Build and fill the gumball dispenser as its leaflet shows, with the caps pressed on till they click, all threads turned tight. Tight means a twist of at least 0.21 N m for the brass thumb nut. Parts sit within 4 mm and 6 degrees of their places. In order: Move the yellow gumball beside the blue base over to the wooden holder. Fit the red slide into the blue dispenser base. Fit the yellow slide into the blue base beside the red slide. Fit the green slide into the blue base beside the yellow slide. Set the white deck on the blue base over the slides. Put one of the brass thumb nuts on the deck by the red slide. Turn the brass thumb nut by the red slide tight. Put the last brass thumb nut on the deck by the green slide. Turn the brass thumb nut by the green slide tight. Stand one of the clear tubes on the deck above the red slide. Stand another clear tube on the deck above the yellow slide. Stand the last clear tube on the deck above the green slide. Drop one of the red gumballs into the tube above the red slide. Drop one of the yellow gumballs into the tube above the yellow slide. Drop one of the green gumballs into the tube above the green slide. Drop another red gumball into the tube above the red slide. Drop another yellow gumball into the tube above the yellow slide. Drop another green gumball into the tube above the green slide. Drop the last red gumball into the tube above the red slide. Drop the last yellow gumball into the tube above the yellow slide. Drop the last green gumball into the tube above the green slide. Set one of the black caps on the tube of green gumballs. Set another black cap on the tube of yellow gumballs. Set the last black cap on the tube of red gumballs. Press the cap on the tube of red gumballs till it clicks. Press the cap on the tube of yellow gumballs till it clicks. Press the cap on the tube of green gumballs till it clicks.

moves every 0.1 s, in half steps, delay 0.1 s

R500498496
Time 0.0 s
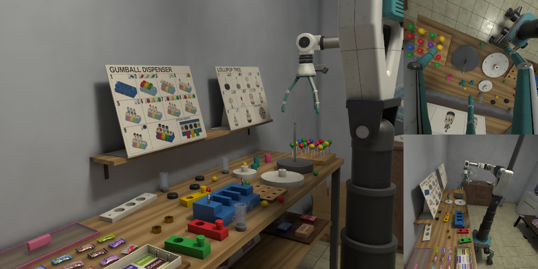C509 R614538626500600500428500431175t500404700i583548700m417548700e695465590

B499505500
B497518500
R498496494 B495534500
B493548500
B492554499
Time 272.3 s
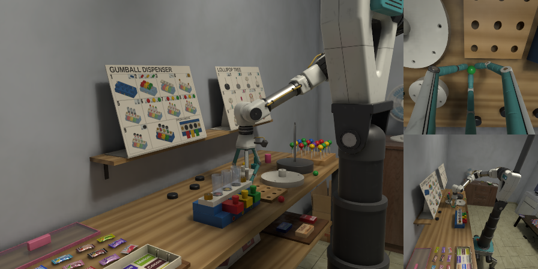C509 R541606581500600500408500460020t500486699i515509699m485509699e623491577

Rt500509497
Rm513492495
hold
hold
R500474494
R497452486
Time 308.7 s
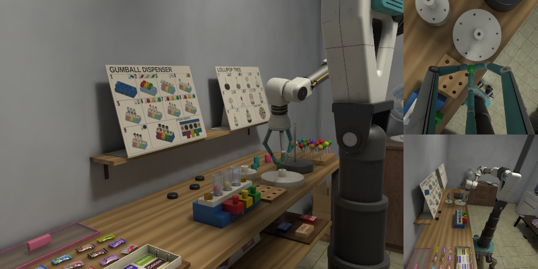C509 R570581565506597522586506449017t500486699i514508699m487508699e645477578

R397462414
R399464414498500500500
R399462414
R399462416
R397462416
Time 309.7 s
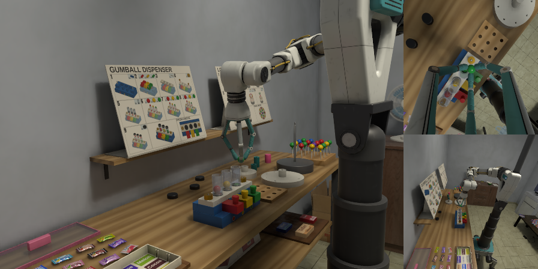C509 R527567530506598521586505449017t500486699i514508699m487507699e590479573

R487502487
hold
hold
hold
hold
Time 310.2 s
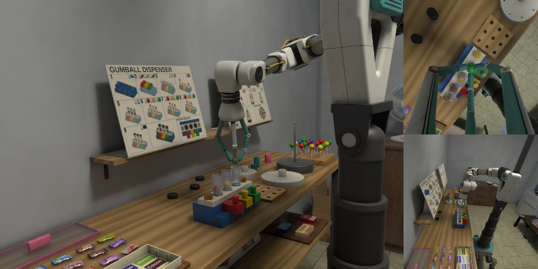C509 R525567528505598520586506449017t500486699i514508699m487507699e589480572

hold
R500506496
R502512494
R502514494
R502510496t500507498i490494496m511495496
R500506498t500502499i496498499m504498499
R500504498t500499500i501500500m499500500
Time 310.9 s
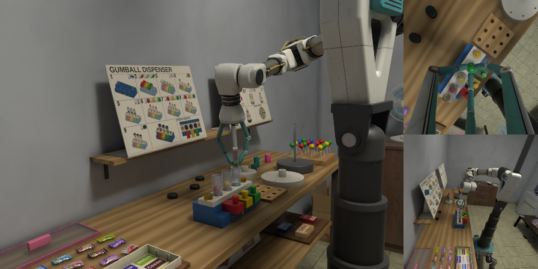C509 R525570527505598520586506449017t500486699i514508699m487507699e589481572

Rt500499500i501501500m499500500
R500496496t500498500i501501500m498501500
R500490496t500498500i502501500m498501500
R500484496t500495500i504502500m496503500
R500486498t500495500m496502500
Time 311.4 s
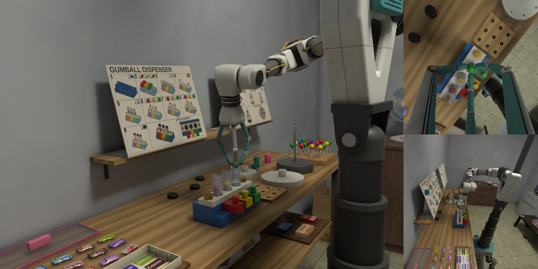C509 R525570527505598520586506449023t500483699i516510699m484509699e589482572

Rm497502500
R500496498i501500500
hold
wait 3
R491494511502504504500
R482490527507508510500t500496500i503501500m497502500
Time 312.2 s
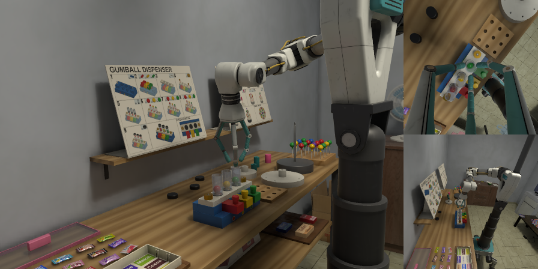C509 R525568527505598520586506449032t500478699i520511699m480511699e589481572

R467492554509516517500t500491500i508504500m492504500
R456502573512520525500t500486500i512507500m488507500e531496512
R449524585514524529500t500488500i510506500m490506500e535512510
R443544588516524533500i506504500
R441560584516526533500
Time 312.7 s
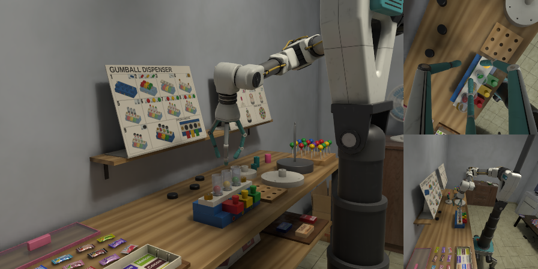C509 R517569539496597525578519441058t500464699i530517700m470518700e593480574

R443568584516526533500
R443572582516526533500m499500500
R443574582516524533500
R441572584514522531500
R441568584512518527500
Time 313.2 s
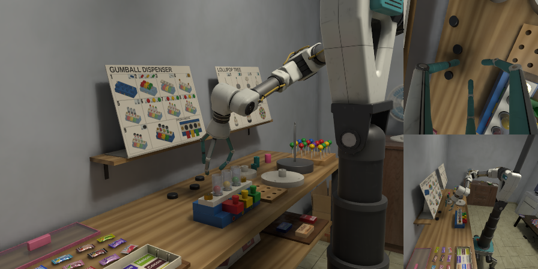C509 R504582558480590538559542431063t500462699i532519700m467519699e595491572

R441560584509512519500
R445552579507506512500
R456544565
R469536544
R485524521500500502500
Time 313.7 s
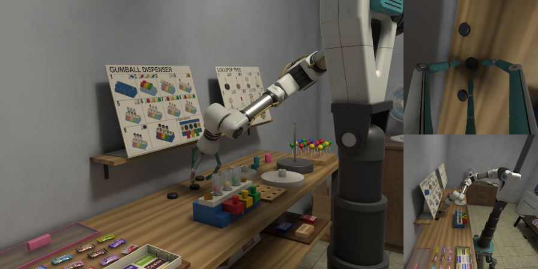C509 R491595576472585545546553429063t500462699i532519700m467519699e592499567

R494512506
R498502500
hold
hold
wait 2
R496508506
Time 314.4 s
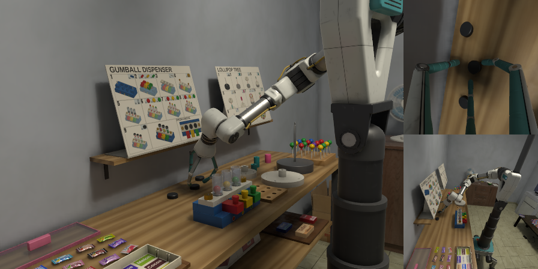C509 R489599579472585545546553429063t500462699i532519700m467519699e591501566

R493518512
R489526519
R487526519t500502500i498499500m503499500
R491518513t500508500i493496500m507496500
R494510506t500502500i499499500m501500500
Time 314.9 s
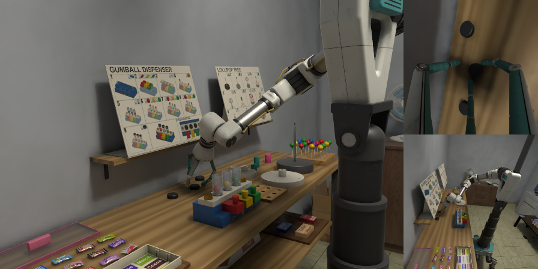C509 R487603582472585545546553429061t500463699i532518700m468518700e590503564

Rt500505500i493496499m506496499
Rt500501500i498499500m502499500
Rt500504500i496498500m504498500
Rt500504500i501500500m500501500
Rt500504500
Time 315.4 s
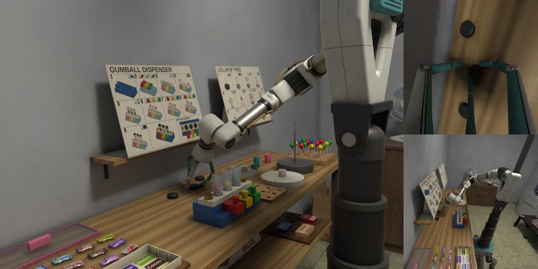C509 R487604583472585545546553429049t500469699i526515700m473515699e589503564

Rt500501500i498499500m502499500
Rt500504499i491495498m509495498
Rt500505499i489494498m510494498
Rt500505499m510495498
Ri490497498
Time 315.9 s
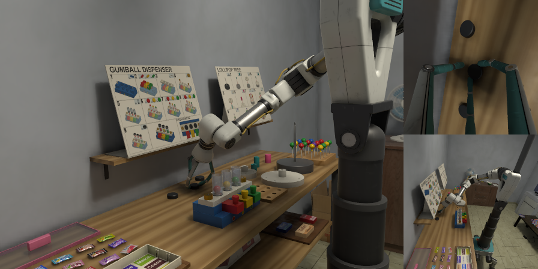C509 R487604583472585545546553429040t500476698i525511699m474512699e589503564

hold
Rt500496502i498503501m503502501
R504498494496500498500i497504501
R511498489490500495500t500497501m504502500
R521496485481500489500i495502500
R531498480471500482500i495501499m505500499e499468516
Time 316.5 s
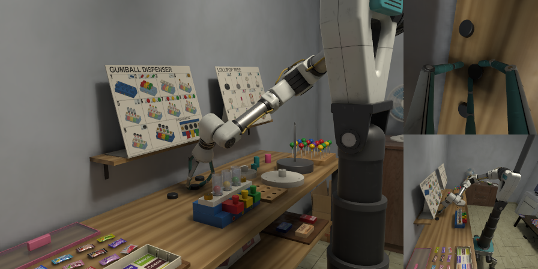C509 R487604582473586543546551428044t500473700i526514700m474514700e589503564

R537498476464500476500i494501499m506500499
R540498472460500474500i494500499
R542500469458500474500i494500499m507500499
R542500471458500474500m508499499
R536500474463500476500i493500498m508499498
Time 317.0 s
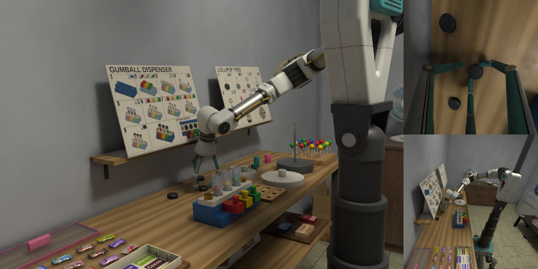C509 R497605576488598518553521418044t500473699i525514700m474514700e589496567

R531500476469500480500i493499498m508499498
R521500481479500487500t500494500i498502498m503502498
Rt500493500i500503499m501503499
R506498494496500496500i500504499m500504499
Ri500503499m500502499
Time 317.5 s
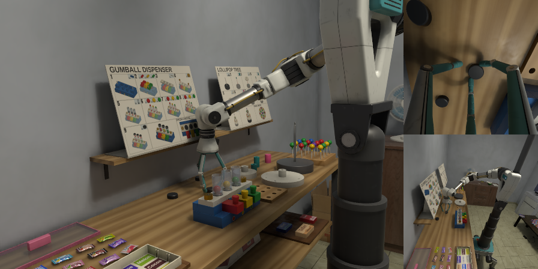C509 R503606571499600501554501416049t500468700i526516699m474516699e587495567

Ri500501499m499501499
Ri501500500m499500500
Rm498500500
Ri502499501m498499501
Rm498499501
